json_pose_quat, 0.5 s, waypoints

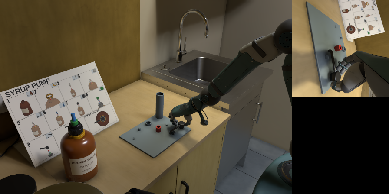R 554 -35 836, 18 -38 -91, 90 44 -1, 33, tips 15 23 125, 24 71 125, 6 71 125. Camera -4 781 1500, 61 -64 -48, -72 -69 0
{"arm": {"position": [0.554, -0.035, 0.836], "rotation": [0.182, 0.514, 0.830, -0.116], "gripper": 0.033, "thumb": [0.015, 0.023, 0.125], "index": [0.024, 0.071, 0.125], "middle": [0.006, 0.071, 0.125]}}

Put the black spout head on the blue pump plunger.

{"arm": {"position": [0.555, -0.036, 0.832], "rotation": [0.182, 0.514, 0.830, -0.115], "gripper": 0.012, "thumb": [0.016, 0.033, 0.122], "index": [0.023, 0.064, 0.125], "middle": [0.006, 0.063, 0.124]}}
